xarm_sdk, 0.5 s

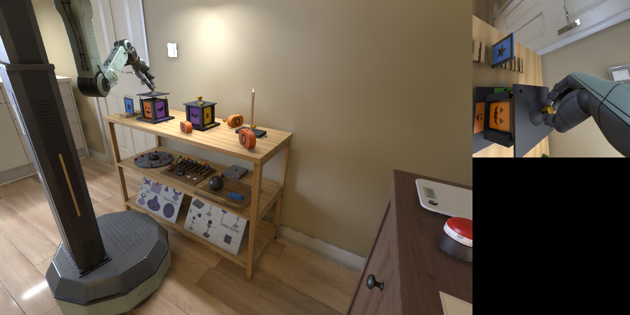R 477 243 985, 39 -30 -87, 60 80 0, 16, tips 19 39 148, 31 73 149, 8 74 149, -14 52 67. Base. Camera -275 -1096 1185, 69 59 -42, 66 -75 3
arm.set_servo_cartesian([477.1, 243.2, 985.3, -180.0, 29.7, 142.9])
arm.set_gripper_position(119)
arm.move_thumb(19.3, 38.6, 148.0)
arm.move_index(31.4, 73.3, 149.5)
arm.move_middle(7.9, 74.3, 149.5)
arm.move_ring(-14.1, 52.0, 67.3)
base.move(0.0, 0.0, 0.0)

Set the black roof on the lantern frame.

arm.set_servo_cartesian([476.7, 241.9, 975.4, -181.6, 28.0, 143.3])
arm.set_gripper_position(9)
arm.move_thumb(20.8, 61.6, 140.0)
arm.move_index(29.1, 61.6, 145.5)
arm.move_middle(7.4, 63.1, 144.6)
